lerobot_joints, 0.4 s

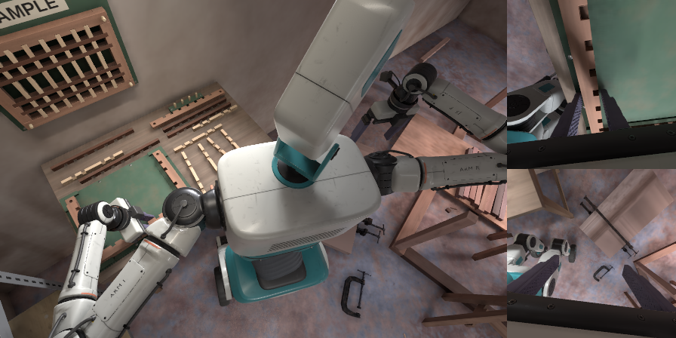R joints 46 117 -22 138 -57 93 -147, 225 -370 1039, 0 0 -100, 0 -100 0, 128. L joints 91 138 -114 139 91 -68 112, 158 383 828, 14 -32 -94, 91 41 -1, 39. Torso joints 338. Base. Camera -162 194 1729, 45 -19 -87, -24 -97 9
{"right_j1.pos": 46.0, "right_j2.pos": 117.1, "right_j3.pos": -21.6, "right_j4.pos": 138.1, "right_j5.pos": -57.4, "right_j6.pos": 93.3, "right_j7.pos": -146.5, "right_grip.pos": 100, "left_j1.pos": 91.4, "left_j2.pos": 138.1, "left_j3.pos": -113.5, "left_j4.pos": 138.8, "left_j5.pos": 91.4, "left_j6.pos": -68.0, "left_j7.pos": 111.6, "left_grip.pos": 30, "t1.pos": 337.7, "forward.pos": 0.0, "left.pos": 0.0, "turn_left.pos": 0.0}

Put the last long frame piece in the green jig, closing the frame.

{"right_j1.pos": 45.8, "right_j2.pos": 117.0, "right_j3.pos": -21.5, "right_j4.pos": 138.1, "right_j5.pos": -57.4, "right_j6.pos": 93.3, "right_j7.pos": -146.4, "right_grip.pos": 100, "left_j1.pos": 90.9, "left_j2.pos": 129.0, "left_j3.pos": -103.2, "left_j4.pos": 141.0, "left_j5.pos": 95.6, "left_j6.pos": -72.2, "left_j7.pos": 123.8, "left_grip.pos": 30, "t1.pos": 337.8, "forward.pos": 0.0, "left.pos": 0.0, "turn_left.pos": 0.0}
